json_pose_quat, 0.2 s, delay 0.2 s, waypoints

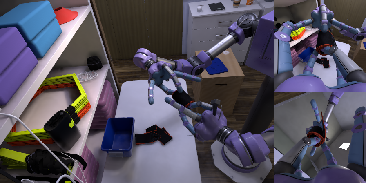R 697 -118 573, 0 99 -14, -17 13 98, 5, tips 0 -12 181, 135 0 167, 0 12 181, -137 0 165. L 718 -52 532, 0 -98 -19, -79 -12 60, 3, tips 0 11 181, 116 0 177, 5 -12 182, -116 0 177. Camera 1078 303 1140, -30 -66 -69, -83 54 -15
{"right": {"position": [0.697, -0.118, 0.573], "rotation": [0.056, -0.062, 0.751, 0.655], "gripper": 0.005, "thumb": [0.000, -0.012, 0.181], "index": [0.135, 0.000, 0.167], "middle": [0.000, 0.012, 0.181], "ring": [-0.137, 0.000, 0.165]}, "left": {"position": [0.718, -0.052, 0.532], "rotation": [0.571, 0.694, -0.339, 0.280], "gripper": 0.003, "thumb": [0.000, 0.011, 0.181], "index": [0.116, 0.000, 0.177], "middle": [0.005, -0.012, 0.182], "ring": [-0.116, 0.000, 0.177]}}

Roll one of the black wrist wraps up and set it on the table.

{"right": {"position": [0.697, -0.120, 0.571], "gripper": 0.000, "thumb": [0.000, 0.001, 0.174], "index": [0.127, 0.000, 0.171], "middle": [0.000, -0.005, 0.171], "ring": [-0.124, 0.000, 0.173]}, "left": {"position": [0.719, -0.052, 0.532], "rotation": [0.570, 0.694, -0.339, 0.280], "gripper": 0.000, "thumb": [0.000, -0.001, 0.174], "middle": [0.000, 0.005, 0.172], "ring": [-0.115, 0.000, 0.177]}}
